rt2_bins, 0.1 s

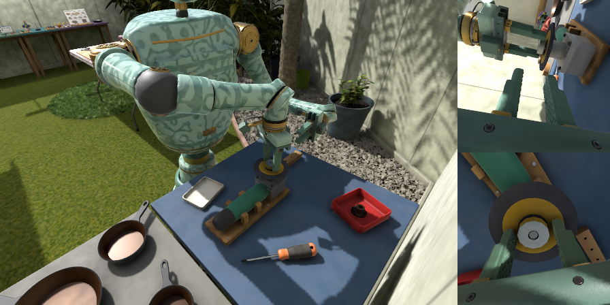R 440 39 132, 0 -1 -100, -96 27 0, 45. L 407 208 140, 19 -98 0, -1 0 -100, 26. Base. Camera 832 -388 585, -67 46 -58, 60 80 -5

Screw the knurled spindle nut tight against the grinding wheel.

0 128 129 128 128 128 170 150 128 128 128 128 128 128 194 128 128 128
